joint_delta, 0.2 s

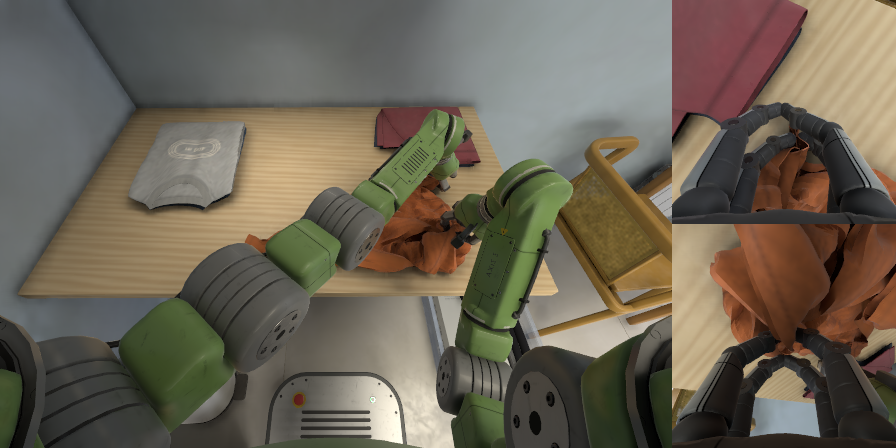R joints 16 -26 66 96 124 151 60, 465 -284 67, 37 0 -93, 66 71 27, 0, tips 19 -5 148, 18 11 148, -18 4 146, -18 -5 146. L joints -40 71 -8 31 160 74 -130, 664 -291 32, 39 -33 -86, -82 -54 -16, 0, tips 18 1 146, 18 -7 148, -18 8 141, -18 24 144. Torso joints 562. Base. Head 0 56. Camera 104 -3 617, 56 0 -83, 0 -100 0

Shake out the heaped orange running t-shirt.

R505493553462495506501499t500538472i500449457m500455461r500545461 L504429536649439649463500t500466474i500549457m500533468r500459478 T503 B500500500
